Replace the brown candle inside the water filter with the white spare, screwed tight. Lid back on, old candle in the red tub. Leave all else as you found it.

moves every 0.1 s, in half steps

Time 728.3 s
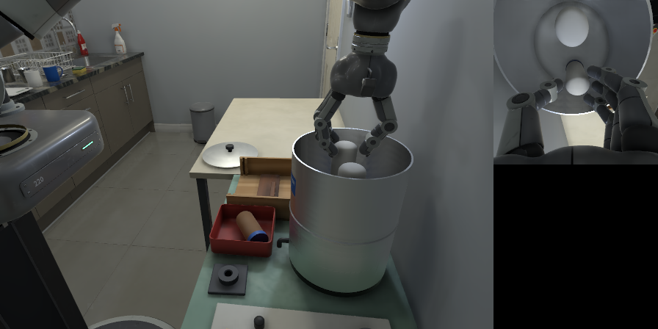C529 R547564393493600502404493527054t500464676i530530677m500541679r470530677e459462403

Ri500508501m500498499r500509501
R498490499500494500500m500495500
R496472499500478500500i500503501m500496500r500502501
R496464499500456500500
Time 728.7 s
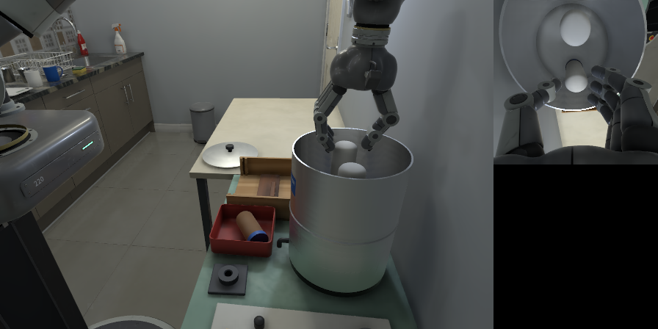C529 R547560393493600501401493515053t500461676i530536678m500537678r470536678e458460402

R497472501500432500500
R499486502500412500500
R500492500500396500500
R498494499500388500500
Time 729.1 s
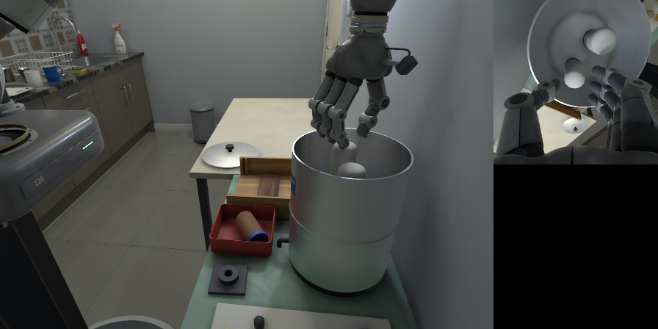C529 R547557393494600496415493447053t500461676i530536678m500537678r470536678e457456397

R498496499500386500500
R499498502500388500500
R499498502500388500500
R498498499500386500500
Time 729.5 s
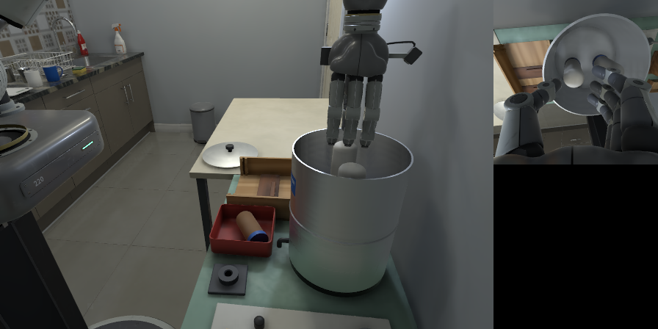C529 R547557394499600493485493401053t500461676i530536678m500537678r470536678e456452391

R498498499500386500500
R500500500500388500500
R500500500500390500500
R498498499500392500500
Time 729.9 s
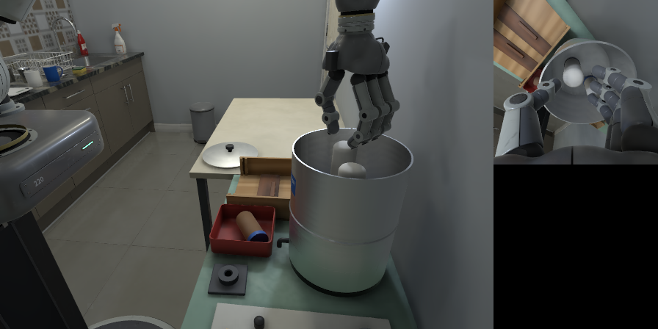C529 R547557394505600494565493425053t500461676i530536678m500537678r470536678e455447384

R498498499500394500500
R500500500500396500500
R500500500502398501500
R501498498502402501500
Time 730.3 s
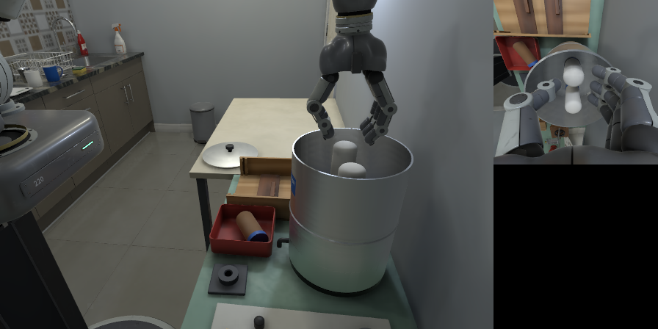C529 R546556394507600500600493494053t500461676i530536678m500537678r470536678e454445375

R499500497500402500500
R499500497500402500500
R500500500500402500500
R503500499500402500500
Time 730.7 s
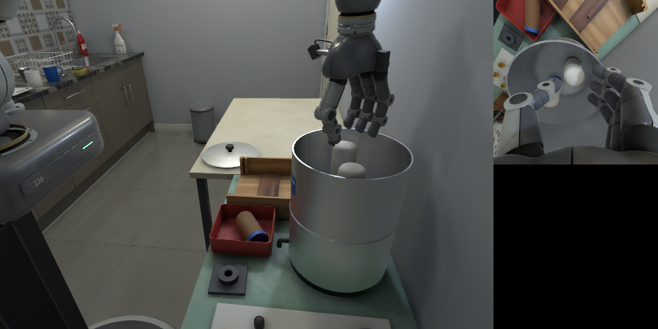C529 R546556394506600504577493564053t500461676i530536678m500537678r470536678e456445367

R501500498499402502500
R500500500499400502500
R502500501500400500500
R501502498500402500500
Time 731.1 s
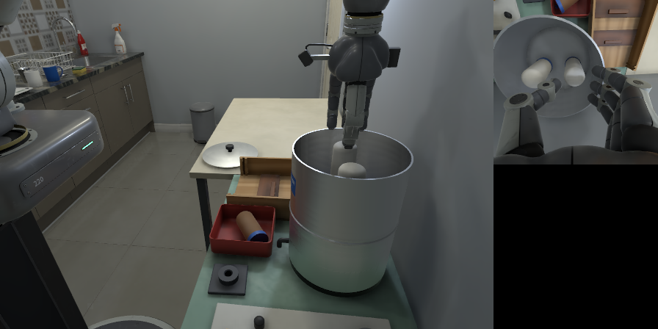C529 R546557394501600507511493599053t500461676i530536678m500537678r470536678e460448361

R501500498500402500500
R502500501500402500500
R501500503500400500500
R499500502500400500500
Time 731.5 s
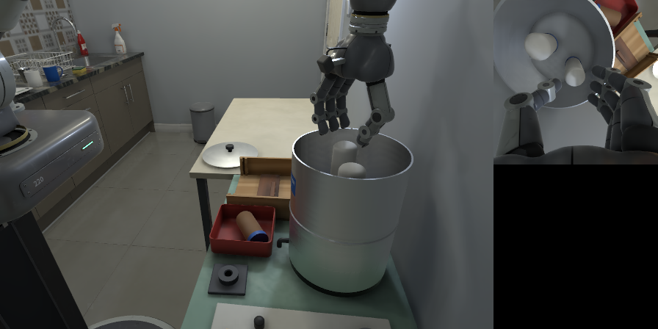C529 R546557394496600505439493579053t500461676i530536678m500537678r470536678e463451356

R500500500499402502500e523526472
R502504501499406502500e527534459
R503516499500424500500
R500528500500444500500
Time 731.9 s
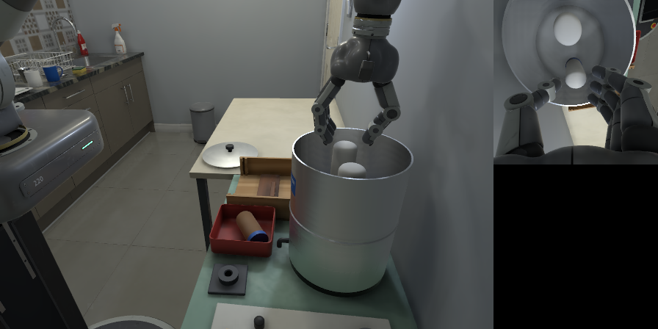C529 R547559394493600502404493528053t500461676i530536678m500537678r470536678e468457350

R499536502500458500500
R501536503500468500500t500505500i500495500m500495500r500495500
R503524499500484500500t500508500i500493500m500493500r500494500
R503508499t500506498i500496499m500497499r500497499
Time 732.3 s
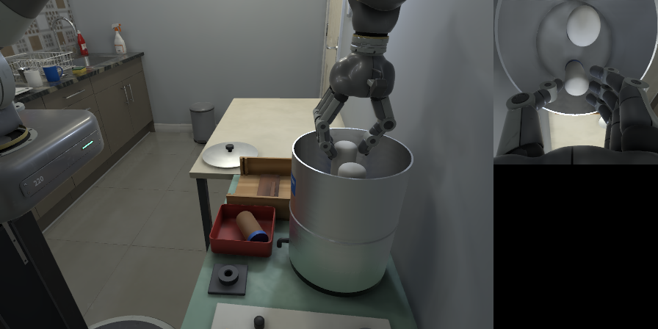C529 R547565394493600500401493508045t500466676i530532678m500535678r470532678e471461349

Rt500512496i500495498m500494498r500495498
Rt500518494i500492497m500489497r500492497
R502500501i500492498m500488497r500492498
Rt500517495i500492499m500484497r500492499
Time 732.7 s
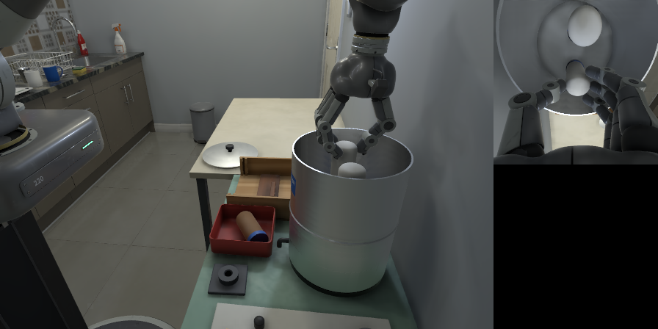C529 R548565394493600500401493509041t500471674i530524676m500536678r470524675e471461349

R498500499500504500500t500517495m500482497r500494500
R498500499500524500500i500496500r500495500
R498500499500548500500t500517495i500497500m500480496e496498494
R496500499501574498500i500497500m500479496r500498500
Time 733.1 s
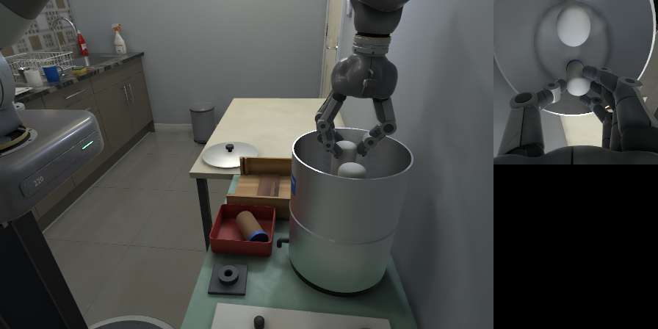C529 R548565393493600502406493533041t500472674i530519676m500536678r470519675e471461349

R496500499501592498500
R496500499500600500500t500518494m500478495r500497499
R496500501500602500500
R496500501500600500500t500519493i500498499m500477495
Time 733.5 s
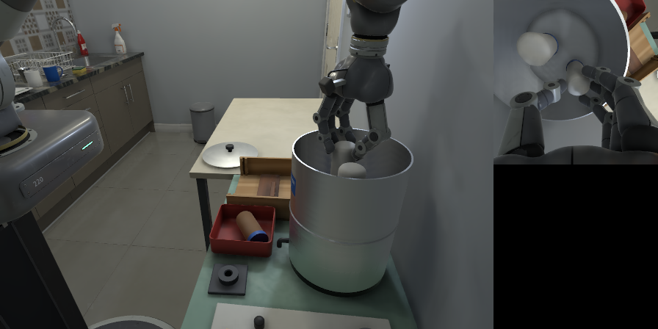C529 R547565393496600506455493589041t500472675i530518676m500536678r470517675e468457350

R495500502500600500500
R497500503498600499500
R497500503498598499500
R499500504501596498500
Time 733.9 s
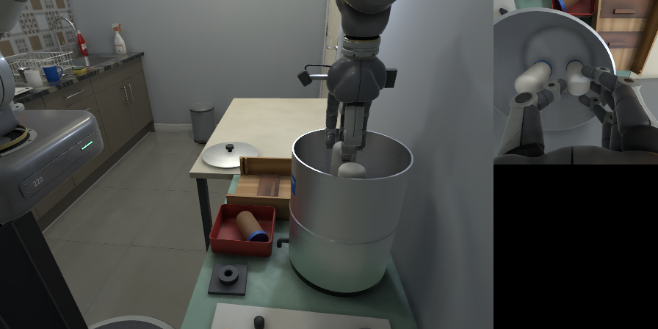C529 R546565393502600507528493596041t500472675i530517675m500536678r470517675e464452354

R500500506501596498500
R500500506498596499500
R502500507497596501500
R502500505500598500500
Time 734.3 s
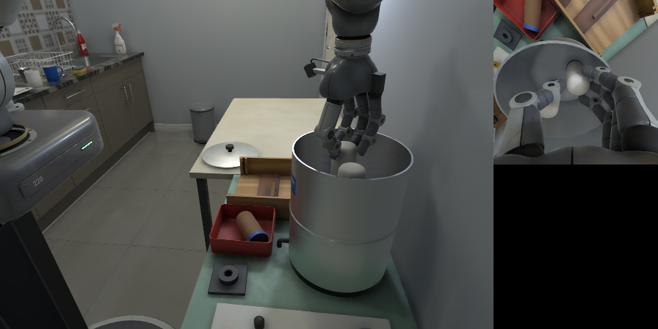C529 R545565393506600504585493552041t500472675i530517675m500535679r470517675e460448362

R502500505500600500500
R504500506498600499500t500520493r500500501
R505502504498600499500
R505502504500602500500
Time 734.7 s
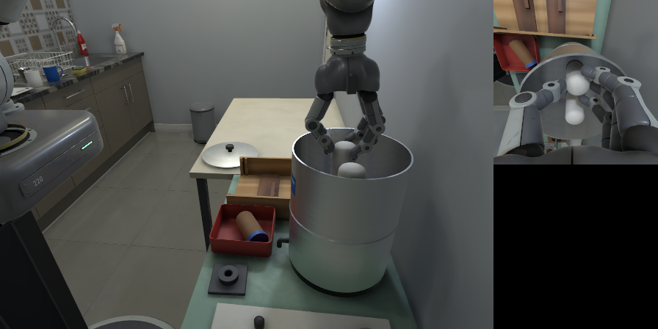C529 R545565394507600499597493479041t500472675i530517675m500535679r470517676e458447371

R508502503500604500500
R508502503500606500500
R508502501500608500500
R508502501500612500500
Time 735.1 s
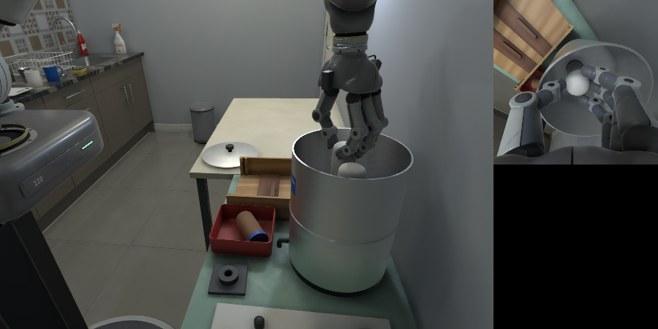C529 R546565395504600494551493414041t500472675i530517675m500535679r470517676e458449380

R507502498499614502500
R508502496499614502500e511522529
R508502496500616500500
R506502496498616499500
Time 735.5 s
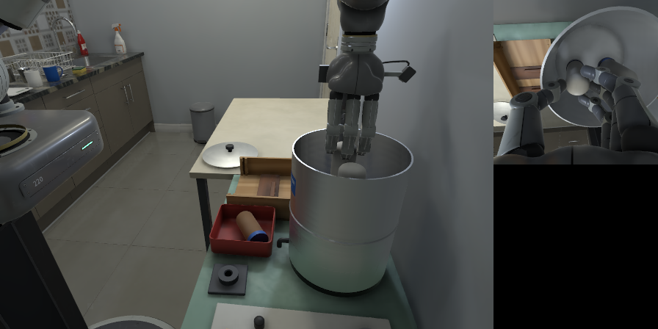C529 R547565395498600495467494406041t500472675i530517675m500535679r470517676e460453387

R506502496497616501500t500520493i500500501r500499499
R504502495497616501500
R503502492498616499500
R500502494500614500500
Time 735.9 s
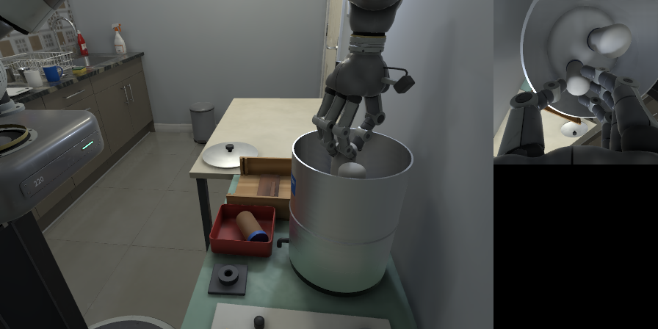C529 R547565394494600497407493465041t500472675i530517676m500536679r470517675e461457393

R500502494500608500500
R499502496500590500500
R497502497500568500500
R497502497500542500500m500476494
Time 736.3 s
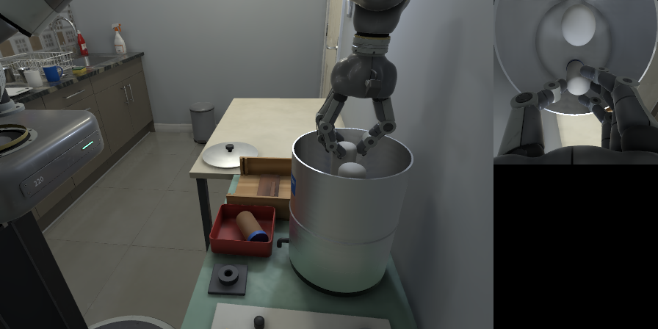C529 R548565394493600502403493523041t500473675i530516675m500536679r470516675e460460397

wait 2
Rt500517495m500481496
Rt500508498m500490498
Rt500499500m500501500r500501500
Rt500498500i500502500m500502500r500502500
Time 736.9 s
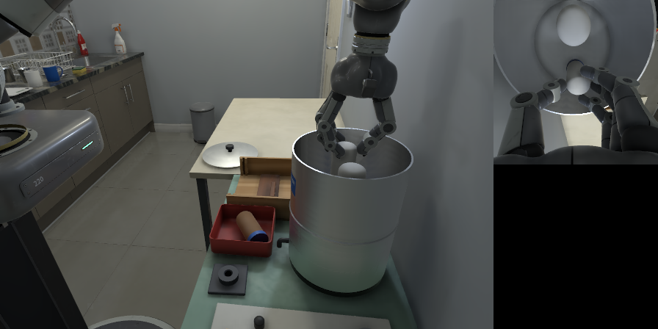C529 R548565394494600502404493527044t500471675i530516675m500538679r470517675e460460398

Rt500497500i500504500m500503500r500504500
Rt500497500i500505501m500504500r500505501
Rt500493500i500514501m500504499r500513501
Rt500492500i500514502m500500499r500513502
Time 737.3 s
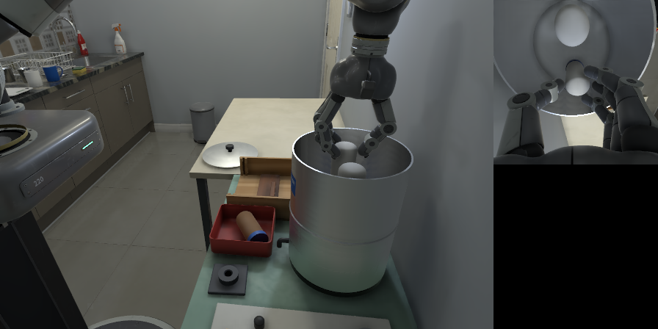C529 R547565394493600502404493527053t500466675i530525676m500542679r470526676e460460398

R500500500t500495500i500512502m500496499r500511502
Rt500498500m500494499
Rt500499500i500505500m500497499r500505501
R498482499500492500500i500503500
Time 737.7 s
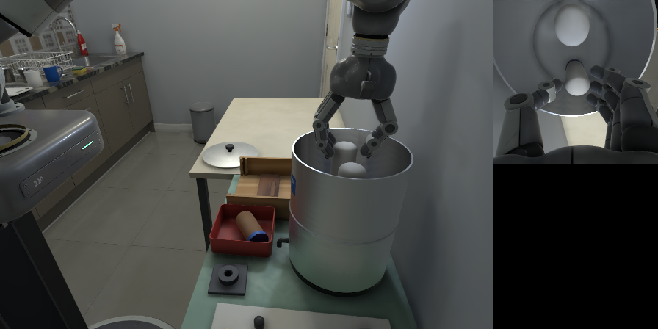C529 R547565394493600502404493527052t500462675i530535678m500537678r470535678e460460398

R497460501500482500500m500499500
R494442504500472500500
R490436509500466500500t500501500i500499500r500499500
R477448528500466500500i500499500r500499500
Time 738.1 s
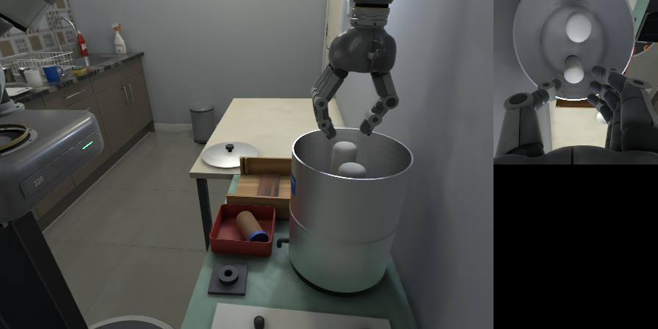C529 R546553395494600501400494505051t500462675i530535678m500536678r470536678e457454396

R460468554499470502500t500507499i500497500m500497500r500497500
R447484577499472502500t500503500m500496500
R441494587500472500500t500506499i500497500r500497500
R437498588500474500500t500499500i500500501m500499500r500499500
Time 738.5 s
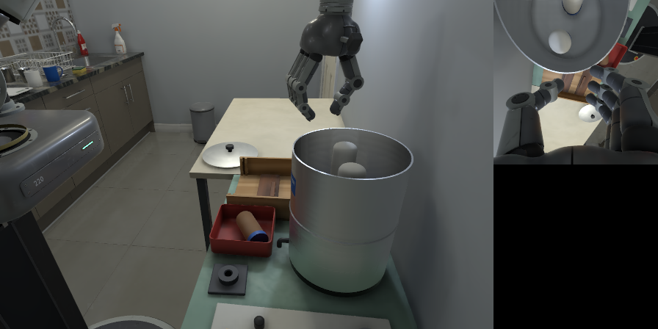C529 R534550412494600499402494483043t500467675i530533678m500533678r470533678e447448399

R436498590499474502500i500500501m500499500
R438500590499474502500t500498501
R439504593499474502500i500499500
R440512591500474500500
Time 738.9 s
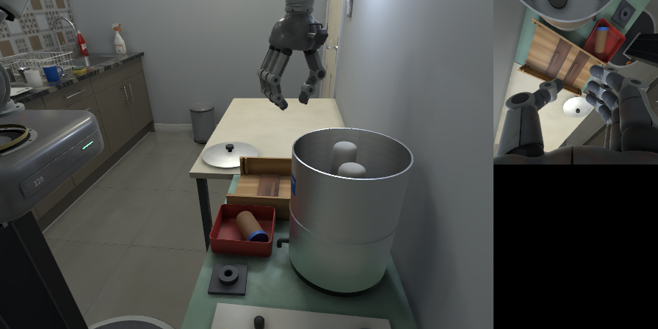C529 R520550432494600497407493464044t500465676i530533679m500532678r470532678e438445405

R443518590500474500500
R444526591500472500500
R446534591500472500500
R449540590502474501500
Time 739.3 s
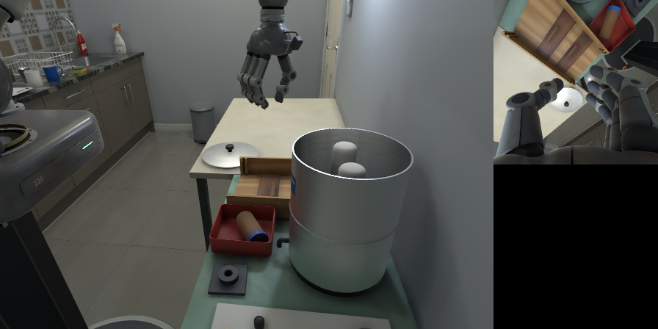C529 R508557453494600496417493445044t500465676i530533679m500532678r470532678e433447411

R453546585502474501500
R455548584500474500500
R452552587500474500500
R454550588502474501500
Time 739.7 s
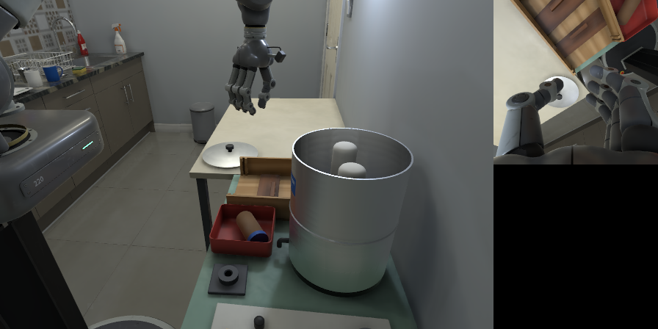C529 R498568472495600494429492430044t500465676i530533679m500532678r470532678e432454421

R455550586502474501500
R455550584503474499500
R453552585501474498500
R453552585501474498500
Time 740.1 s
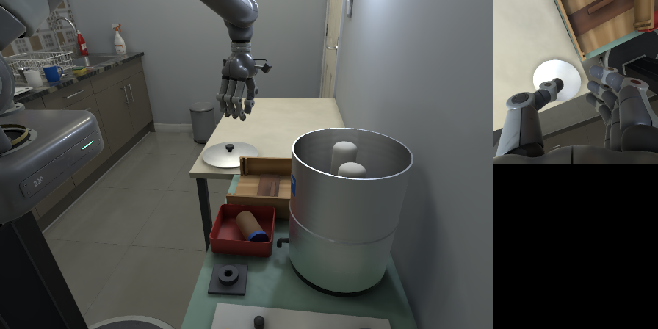C529 R488579491496600493445492417044t500465676i530533679m500532678r470532678e430464431

R456556582502472501500
R459562579502472501500
R461568575503474499500
R464576566503474499500
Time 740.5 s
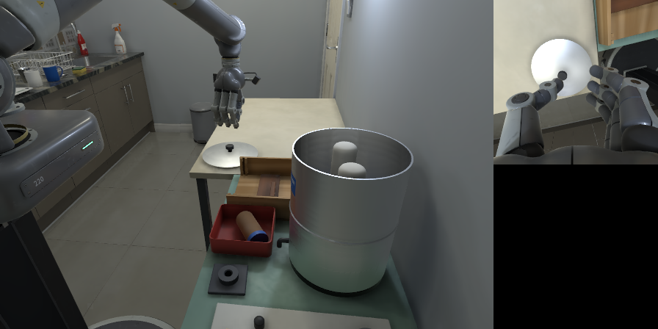C529 R479593508497600493463492407044t500465676i530533679m500532678r470532678e429478440

R470584555502474501500
R480576539502478501500
R486560527503484499500
R493532514503490499500
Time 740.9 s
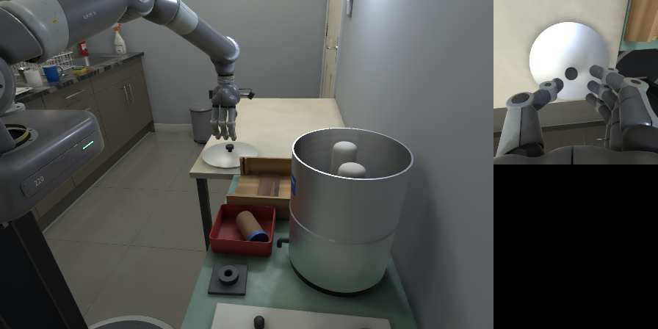C529 R475608516498600492478492403044t500465676i530533679m500532678r470532678e429494446

R499510504
hold
hold
hold
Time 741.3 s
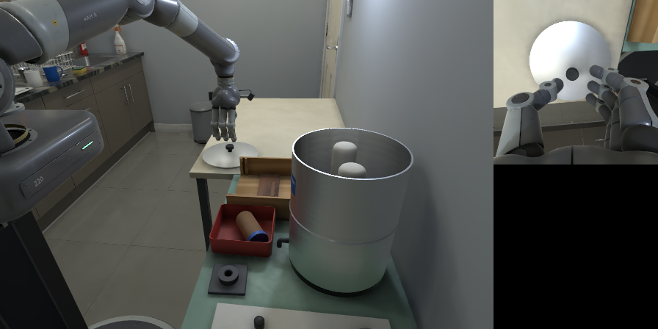C529 R475609516498600493479493403044t500465676i530533679m500532678r470532678e429495447

hold
R501520504t500501500i500498499
R501538509t500504499i500497499m500498500r500498500
R502548507t500502500i500498500m500499500r500499500
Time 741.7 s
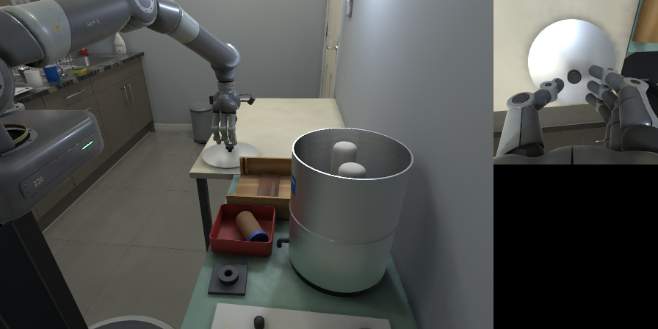C529 R475614518498600493478493403042t500467675i530531678m500531678r470532678e430499447

R502542505i500501500
R501536503t500499500i500501500
R500530500
R500518500
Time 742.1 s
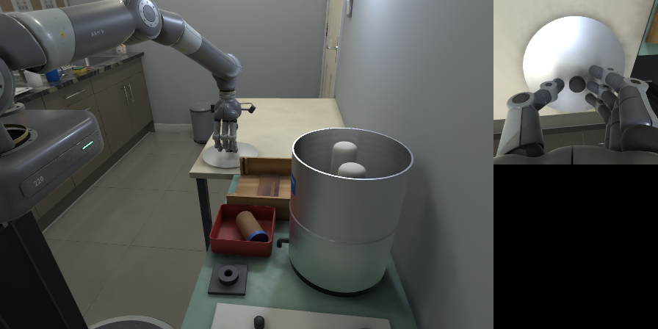C529 R475622518498600493478492403042t500466676i530531678m500531678r470531678e431506448

hold
hold
Rt500504500i500496500m500496500r500497500
Rt500511500i500488500m500489500r500489500
